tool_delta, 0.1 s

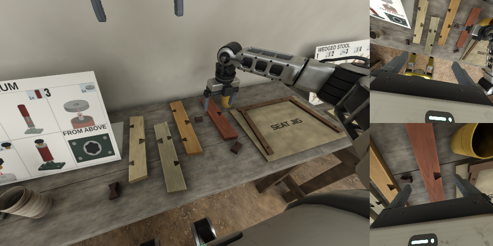R 142 389 454, 0 100 0, 95 0 31, 108. L -68 41 278, 0 100 0, 95 0 31, 110. Base. Head -18 48. Camera 1244, 0 74 67, 100 0 0

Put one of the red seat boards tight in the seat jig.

R499501515500500500474 L500500500 B500500500 E501500
